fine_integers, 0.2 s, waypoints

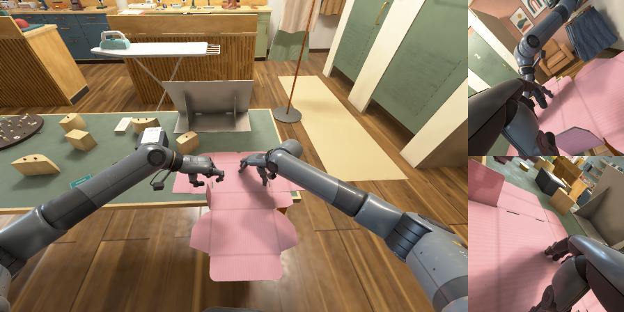R 611 -53 17, 1 3 -100, 59 81 3, 96, tips 17 -11 121, 29 106 123, 6 108 124, -18 107 121. L 512 104 97, 8 -29 -95, -23 92 -31, 25, tips 17 -17 108, 27 -75 109, 6 -44 75, -13 -40 67. Base. Head 3 46. Camera 125 3 626, 70 4 -71, 5 -100 0
61077,-5269,1662,-9663,-29863,-501,9600,1732,-1064,12126,2906,10601,12348,560,10760,12443,-1798,10688,12105,51218,10397,9656,-3824,30339,-4745,2538,1727,-1743,10788,2653,-7484,10913,560,-4376,7492,-1311,-4036,6679,0,0,0,496,7980

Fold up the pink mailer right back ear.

61029,-5291,229,-9633,-29593,-29,9600,1776,-754,12189,2905,10593,12351,560,11131,12498,-1797,10676,12109,51540,10460,9429,-3839,30378,-4754,3932,1727,-743,11988,2753,-8884,12313,560,-4876,9792,-1311,-3836,8179,2,0,0,493,7979
